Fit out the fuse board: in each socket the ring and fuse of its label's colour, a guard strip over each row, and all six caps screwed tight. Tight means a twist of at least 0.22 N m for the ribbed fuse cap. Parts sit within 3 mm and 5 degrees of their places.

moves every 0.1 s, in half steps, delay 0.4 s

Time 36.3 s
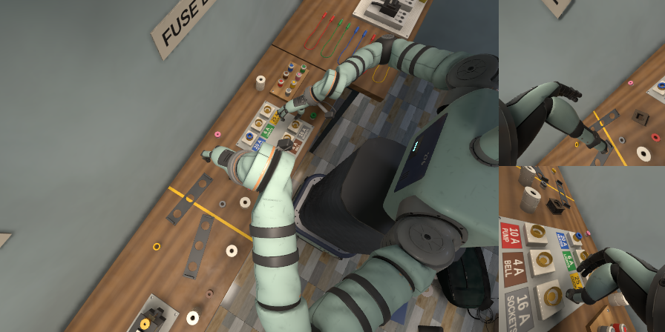C573 R552695363498600500401498484035t513515604i518563605m503563605e630662412 L494632292500600500586500450081t513510603i518411604m503410605e527607209

R549516519499480498500
R526526511499486498500
R511526503499492498500
R503518501
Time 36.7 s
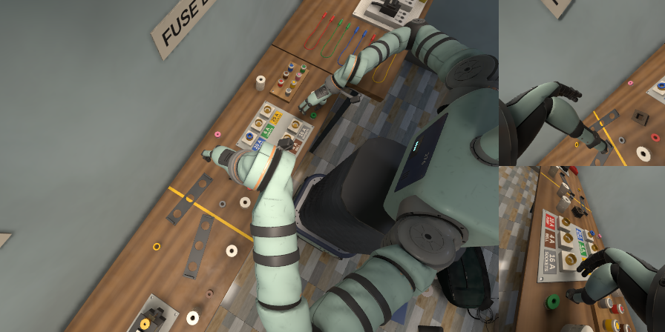C573 R569696370499600500407499463035t513515604i518563605m503563605e651654419 L494632293500600500586500450081t513510603i518411604m503410605e527607209

R502514499
R502512499
R502506499
hold
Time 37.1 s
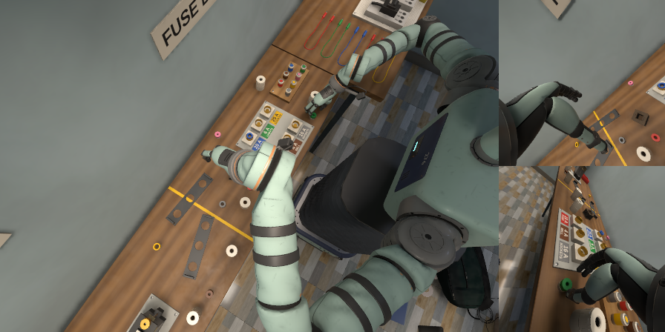C573 R571702371500600500409500459035t513515604i518563605m503563605e655655419 L494632293500600500586500450081t513510603i518411604m503410605e527608209

hold
hold
hold
R504508498
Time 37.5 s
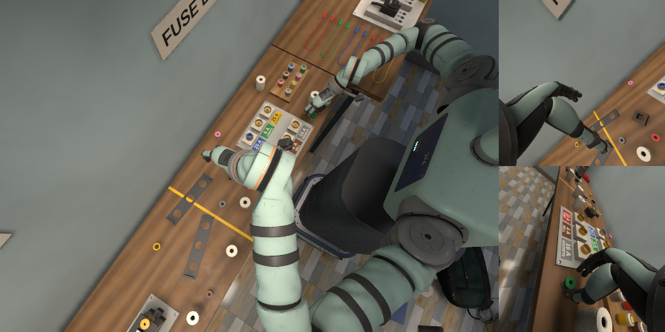C573 R571703371500600500409500459035t513515604i518563605m503563605e655656419 L494632293500600500586500450081t513510603i518411604m503410605e527607209

R504516498t500503500i500498500m500497500
R504518498t500505500i500495500m500495500
R503514496t500505500m500495500
R503506496t500504500i500495500m500495500
Rt500504500i500495500m500495500
Ri500495500m500495500
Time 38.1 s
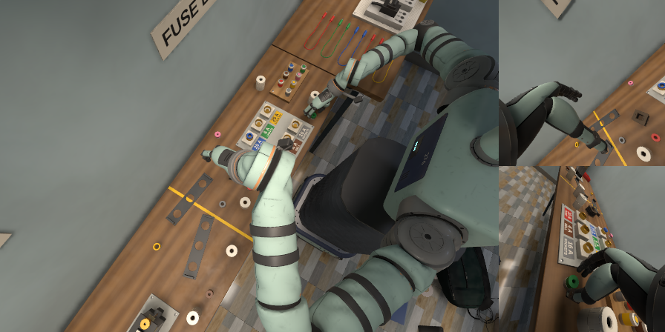C573 R572707370500600500409500459029t513518604i518560605m503560605e656658418 L494632293500600500586500450081t513510603i518411604m503410605e527607209

Rt500504500i500495500m500495500
Rt500504500i500495500m500495500
Rt500499500i499500500
Rt500506499i499497499m500498499
